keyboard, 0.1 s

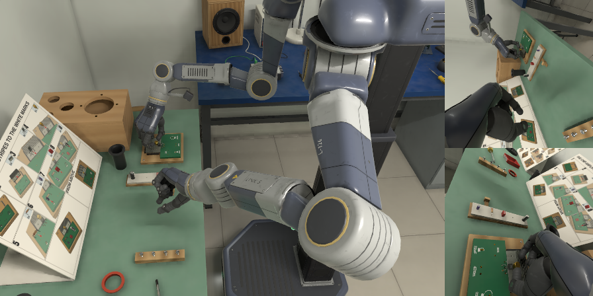R -214 826 882, 0 100 0, -48 0 -87, 9, tips 17 30 107, 18 64 108, 7 44 74, -10 40 66, -21 39 59. L -140 704 540, -67 73 -17, 24 -1 -97, 4, tips 15 -33 125, 16 -60 125, 6 -44 74, -10 -40 66, -21 -39 59. Base. Camera 855, 1 69 72, 100 -1 0

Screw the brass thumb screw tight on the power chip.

R> s1 q12 L> x1
